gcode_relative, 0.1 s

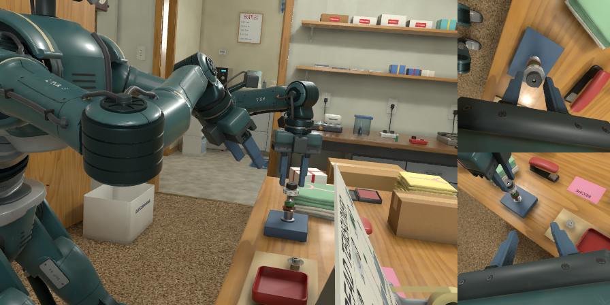R 453 -42 209, 53 40 -75, 59 -80 0, 56. L 573 124 126, 0 0 -100, 100 8 0, 36. Base. Camera 409 -873 380, 1 98 -19, 100 1 9

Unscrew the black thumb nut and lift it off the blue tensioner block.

T2 G91 G1 X-0.7 Y-0.1 Z-0.8
